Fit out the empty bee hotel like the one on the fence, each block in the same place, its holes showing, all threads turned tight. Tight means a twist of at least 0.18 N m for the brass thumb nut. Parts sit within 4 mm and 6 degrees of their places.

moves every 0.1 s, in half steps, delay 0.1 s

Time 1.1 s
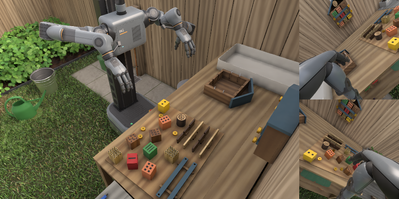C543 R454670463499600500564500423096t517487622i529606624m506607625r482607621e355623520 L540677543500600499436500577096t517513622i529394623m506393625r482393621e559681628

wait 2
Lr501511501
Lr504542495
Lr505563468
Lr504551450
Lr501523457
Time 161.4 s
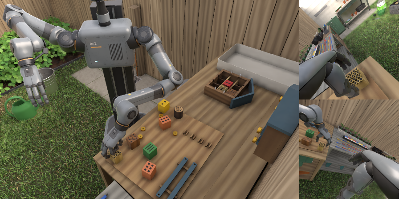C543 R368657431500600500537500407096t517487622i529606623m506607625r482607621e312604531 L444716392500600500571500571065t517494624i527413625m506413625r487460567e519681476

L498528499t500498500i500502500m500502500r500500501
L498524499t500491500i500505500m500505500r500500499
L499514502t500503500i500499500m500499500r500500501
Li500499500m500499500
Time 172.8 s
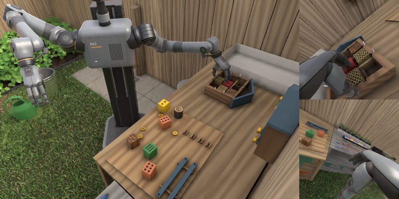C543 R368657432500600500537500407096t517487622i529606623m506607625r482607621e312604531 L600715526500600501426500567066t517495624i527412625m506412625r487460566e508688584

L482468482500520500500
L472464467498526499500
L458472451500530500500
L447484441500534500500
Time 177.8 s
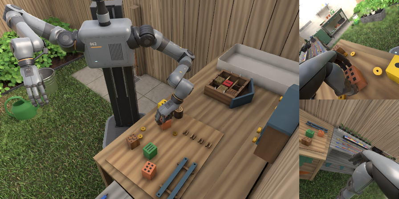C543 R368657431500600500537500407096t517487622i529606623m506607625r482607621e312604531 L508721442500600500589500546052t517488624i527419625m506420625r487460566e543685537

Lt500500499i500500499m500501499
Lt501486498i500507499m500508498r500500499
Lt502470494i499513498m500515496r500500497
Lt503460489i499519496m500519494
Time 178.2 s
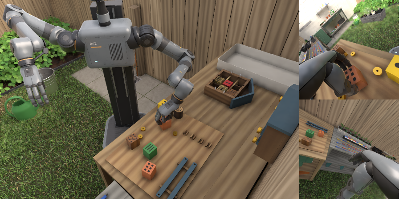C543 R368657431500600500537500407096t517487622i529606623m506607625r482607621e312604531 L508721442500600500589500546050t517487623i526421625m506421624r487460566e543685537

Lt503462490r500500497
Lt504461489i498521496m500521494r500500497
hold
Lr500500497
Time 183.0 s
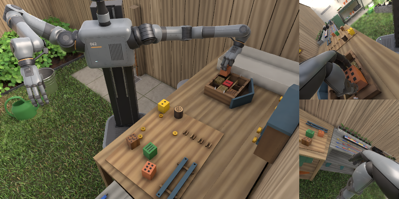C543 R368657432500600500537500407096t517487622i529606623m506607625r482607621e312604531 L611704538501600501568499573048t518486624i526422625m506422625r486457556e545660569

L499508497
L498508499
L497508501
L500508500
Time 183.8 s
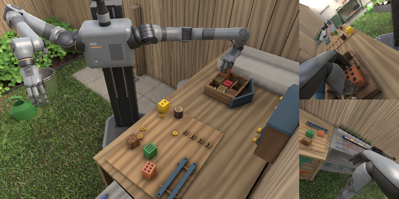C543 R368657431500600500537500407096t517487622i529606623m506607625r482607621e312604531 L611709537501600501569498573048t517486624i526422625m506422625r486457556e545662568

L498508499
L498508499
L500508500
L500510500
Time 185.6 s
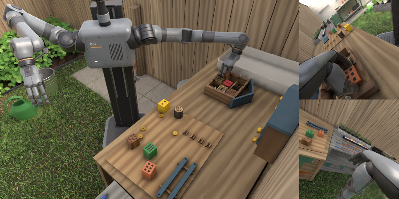C543 R368657431500600500537500407096t517487622i529606623m506607625r482607621e312604531 L611716537501600502569498573050t517488624i526421625m506421625r486457556e545663568

Lt500501500i500498500m500499500
Lt500501500i500498500m500498500
Lt500505500i500495500m500495500r500501503
Lt500507500i501492500m500492500r500502506
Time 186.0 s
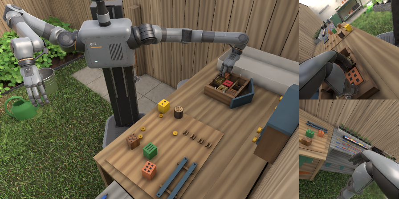C543 R368657432500600500537500407096t517487622i529606623m506607625r482607621e312604531 L611716537501600502569498573055t517490624i527418625m506418625r486457557e545663568

Lt500505500i501495500m500495500r500503507
Lt500502500r500501506
Lr500500504
L500498500t500499500r500500503
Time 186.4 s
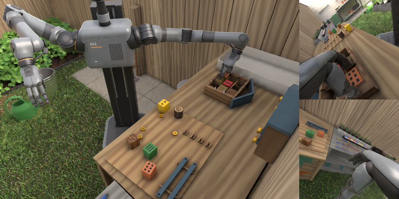C543 R368657432500600500537500407096t517487622i529606623m506607625r482607621e312604531 L611716538501600502569498573065t517495624i527413625m506413625r487460565e545663568

L500496500
L497484496500496500500
L492470489500492500500
L480462469500488500500
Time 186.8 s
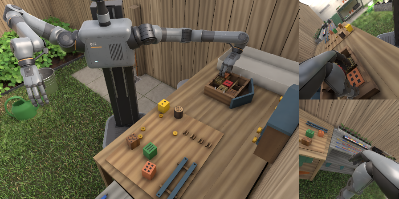C543 R368657431500600500537500407096t517487622i529606623m506607625r482607621e312604531 L611712536502600502566498575064t517494624i527413625m506413625r487460566e544663569

L466462448499482502500
L452474428499478502500
L444488414500474500500
L441496410500474500500
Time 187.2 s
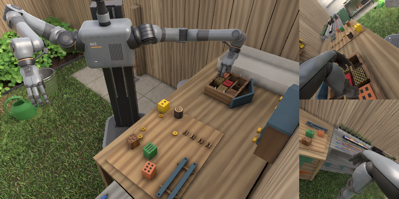C543 R368657432500600500537500407096t517487622i529606623m506607625r482607621e312604531 L601707522501600502554498584064t517494624i527413625m506413625r487460566e538667575

L442500409499474502500e476522515
L440502408499474502500e482518509
L440502408499474502500e484518505
L442500409497474501500
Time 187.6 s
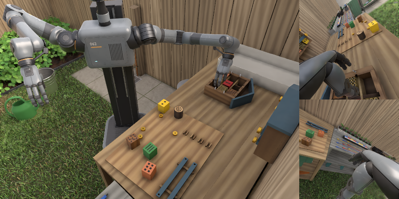C543 R368657432500600500537500407096t517487622i529606623m506607625r482607621e312604531 L591707504501600502538497592064t517494624i527413625m506413625r487460566e535670577

L442500409498474499500
L441500410500474500500
L441500410499474502500
L438500411497474501500
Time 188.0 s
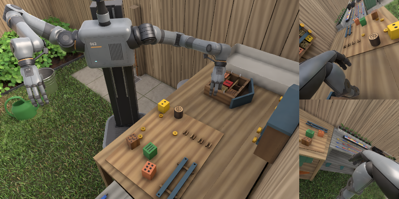C543 R368657432500600500537500407096t517487622i529606623m506607625r482607621e312604531 L577707481500600502517498598064t517494624i527413625m506413625r487460566e534674575

L438500411498474499500
L439500414498474499500
L439500414500472500500
L436500415500472500500
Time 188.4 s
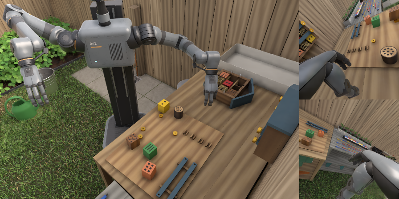C543 R368657432500600500537500407096t517487622i529606623m506607625r482607621e312604531 L563707462500600502497498600064t517494624i527413625m506413625r487460566e538675568

L436500415498474499500
L436500415498474499500
L435500416500474500500
L433500417500472500500
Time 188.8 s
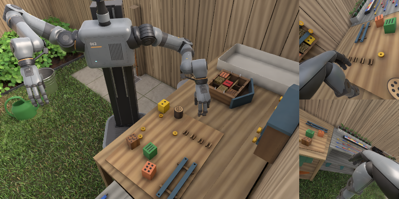C543 R368657432500600500537500407096t517487622i529606623m506607625r482607621e312604531 L549707443500600501478499598064t517494624i527413625m506413625r487460566e544677554

L433500417498472499500
L433498417498474499500
L432498419498474499500
L431500421498474499500
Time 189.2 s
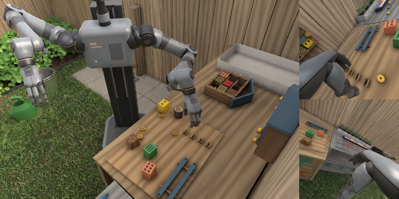C543 R368657432500600500537500407096t517487622i529606623m506607625r482607621e312604531 L535707424500600501459499591064t517494624i527413625m506413625r487460566e547679532

L429500420499474502500
L429500420499474502500
L427498419498474499500
L426498421498474499500
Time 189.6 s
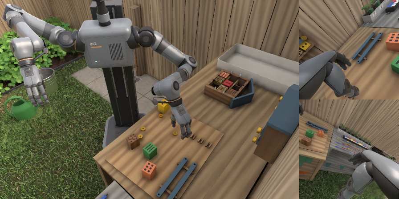C543 R368657431500600500537500407096t517487622i529606623m506607625r482607621e312604531 L519707407500600501442499581064t517494624i527413625m506413625r487460566e540683507

L426498421498474499500
L426498421498476499500
L426498421498476499500
L426498421498474499500
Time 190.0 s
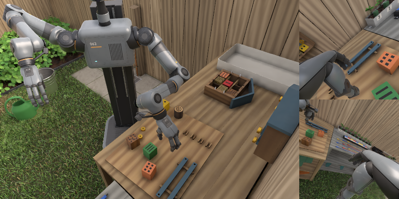C543 R368657431500600500537500407096t517487622i529606623m506607625r482607621e312604531 L503707389500600501427500569064t517494624i527413625m506413625r487460566e525684484

L428500422498474499500
L433508426497476501500
L442522438499478502500
L463534458500484500500
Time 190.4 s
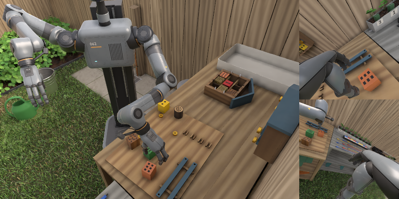C543 R368657431500600500537500407096t517487622i529606623m506607625r482607621e312604531 L490708375500600500417500556064t517494624i527413625m506413625r487460566e510680471

L482538479498490499500
L495528493497494501500
hold
hold
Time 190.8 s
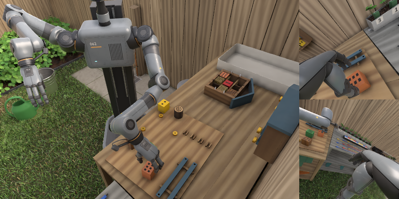C543 R368657431500600500537500407096t517487622i529606623m506607625r482607621e312604531 L486715371500600500413500550064t517494624i527413625m506413625r487460566e500678466

hold
L498508504t500498500i500502500m500502500
L495518504500502500500t500496500i500501500
L494524503t500484499i500507500m500508499r500500498e504504505
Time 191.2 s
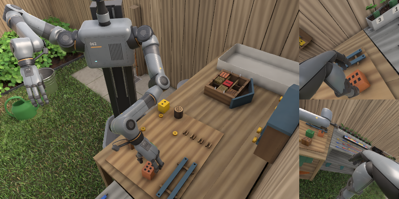C543 R368657431500600500537500407096t517487622i529606623m506607625r482607621e312604531 L485716371500600500413500550061t517492624i527414625m506415625r487460566e500679467

L496524503t500498500i500501500m500501500r500500501
L499520502t500503500r500500501
L500518500i500498500
L500512500
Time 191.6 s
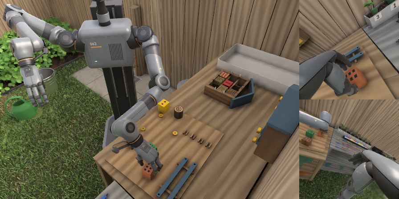C543 R368657431500600500537500407096t517487622i529606623m506607625r482607621e312604531 L485721371500600500414500550058t517490624i527416625m506416625r487460567e500680467

hold
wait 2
Lt500494500i500504500m500505500
hold
Li500504500m500505500
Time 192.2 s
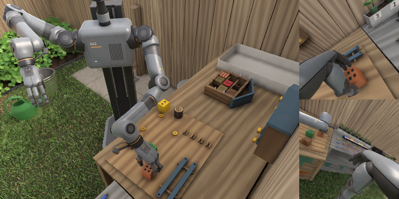C543 R368657431500600500537500407096t517487622i529606623m506607625r482607621e312604531 L485722371500600500414500550054t517488624i527417625m506418625r487460567e500680467

Lt500496500i500505500m500506500
Lt500496500i500505500m500506500
Li500505500m500501500
Lt500501500i499506500
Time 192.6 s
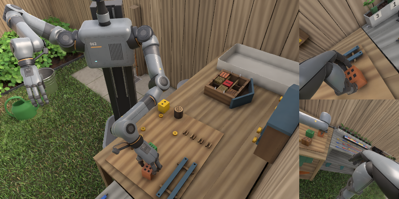C543 R368657431500600500537500407096t517487622i529606623m506607625r482607621e312604531 L485722371500600500414500550045t517484624i526423625m506424625r487460567e500680467

Lt500493499i500504499m500505498r500500499
Lt501478496i499510498m500513497r500500497
Lt503464489i499516496m500518494
Lt504461488i499519496m500519494r500500497
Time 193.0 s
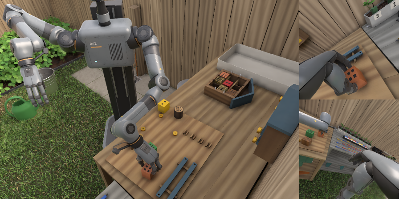C543 R368657431500600500537500407096t517487622i529606623m506607625r482607621e312604531 L485722371500600500414500550042t517483624i526425625m506425625r487460565e500680467

Lt504461487i498520495m500520493r500500497
Lr500500497
Lr500500497
Lr500500497
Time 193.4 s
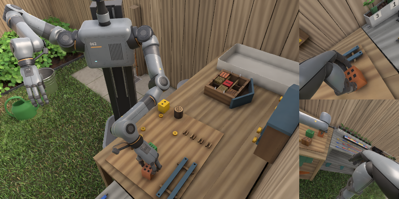C543 R368657431500600500537500407096t517487622i529606623m506607625r482607621e312604531 L485722371500600500414500550041t516482623i526425625m506425624r487460561e500680467

L500490500
L500472500r500499498
L500448500
L501426503
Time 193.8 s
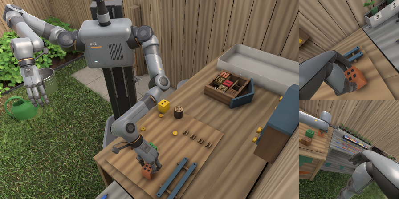C543 R368657431500600500537500407096t517487622i529606623m506607625r482607621e312604531 L485718371500600500414500551041t516482623i526425625m506425625r487459558e500679467

L505410507r500499499
L518404518500502500500
L535416536
L557442555500502500500t505461487r500499499e567506528
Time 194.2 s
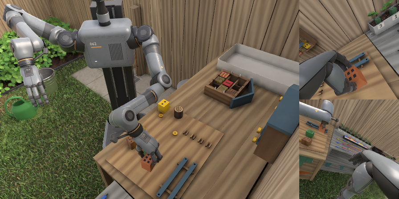C543 R368657431500600500537500407096t517487622i529606623m506607625r482607621e312604531 L487699374500600499414500551041t516482623i526425625m506425624r487458557e506676466

L572472569503504499500
L579490578503504499500
L581498579
L579500578502502501500
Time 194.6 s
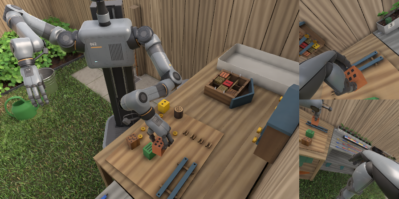C543 R368657431500600500537500407096t517487622i529606623m506607625r482607621e312604531 L502693389500600500415500553041t516482624i526425625m506425624r486457557e522681479

L579500578502504501500
L579502578
L579502578501502498500e556508586
L577500577501504498500e553502589
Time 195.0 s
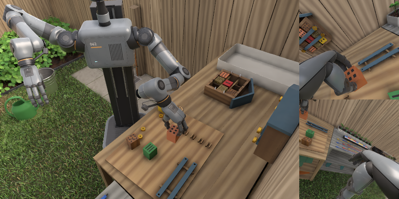C543 R368657431500600500537500407096t517487622i529606623m506607625r482607621e312604531 L520693406500600500416500555041t516482624i526425625m506425624r486457556e535684497

L575500576e545502591
L577500577502502501500
L578500575502504501500
L578498575
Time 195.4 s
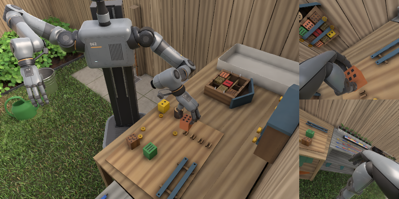C543 R368657431500600500537500407096t517487622i529606623m506607625r482607621e312604531 L537693423500600500418500557041t516482624i526425625m506425624r486457556e542685517

L576498574500502500500
L578498575500502500500
L576500574501502498500
L575500576501504498500
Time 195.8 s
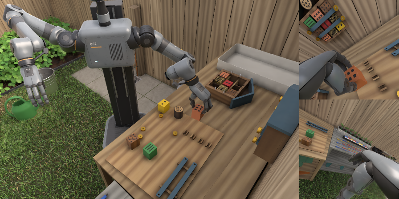C543 R368657431500600500537500407096t517487622i529606623m506607625r482607621e312604531 L554693439500600499419500559041t516482624i526425625m506425624r486457556e543686537

L578500575
L578498575500502500500e483500570
L576498574500502500500e482498565
L578498575500504500500
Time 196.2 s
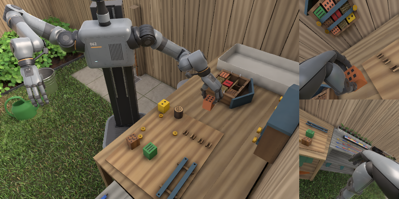C543 R368657431500600500537500407096t517487622i529606623m506607625r482607621e312604531 L570693456500600500420500561041t516482624i526425625m506425624r486457556e539687552

L579500573
L577500572500502500500
L578498575501502498500
L578498575501504498500
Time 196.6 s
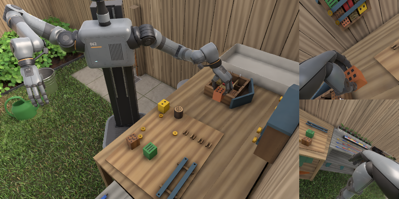C543 R368657431500600500537500407096t517487622i529606623m506607625r482607621e312604531 L588694473500600500422500562041t516482624i526425625m506425624r486457556e534687561

L578498575
L578500575500502500500e496484525
L578500575500502500500t506461487
L578498575500502500500
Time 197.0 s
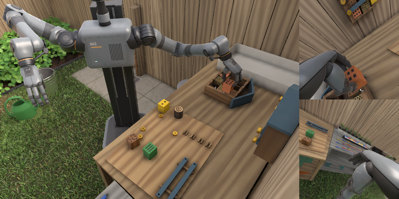C543 R368657431500600500537500407096t517487622i529606623m506607625r482607621e312604531 L604694489500600500423500564041t516482624i526425625m506425624r486457556e533684566

L575506569500504500500
L567522562
L548536546
L525542525499500497500
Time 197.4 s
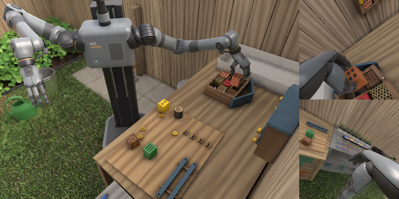C543 R368657432500600500537500407096t517487622i529606623m506607625r482607621e312604531 L620697504499600500425499566041t518482624i526425625m506425624r486457556e534682568

L509536509
L501516503
hold
hold
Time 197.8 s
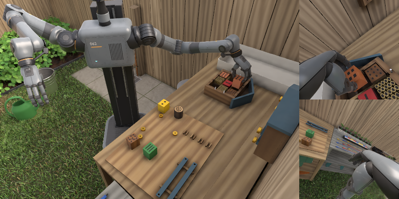C543 R368657431500600500537500407096t517487622i529606623m506607625r482607621e312604531 L622703507500600500425500566041t518482624i526425625m506425624r486457556e533683568

hold
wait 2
L500502500502502501500
L500504500502504501500
L498506499501504498500
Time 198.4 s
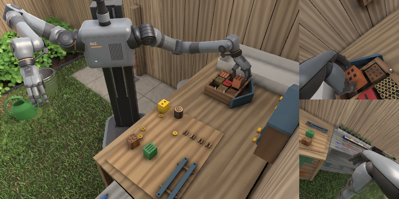C543 R368657431500600500537500407096t517487622i529606623m506607625r482607621e312604531 L622704506500600500426500567041t518482624i526425625m506425624r486457556e533683568

L497506501501504498500
L499508502
L500508500
L498508499
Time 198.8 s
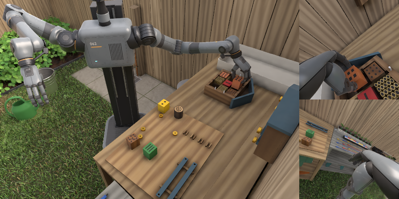C543 R368657432500600500537500407096t517487622i529606623m506607625r482607621e312604531 L622706507500600501427500568041t518482624i526425625m506425624r486457556e532684568

L500508500
L500510500
L500510500
L499508502
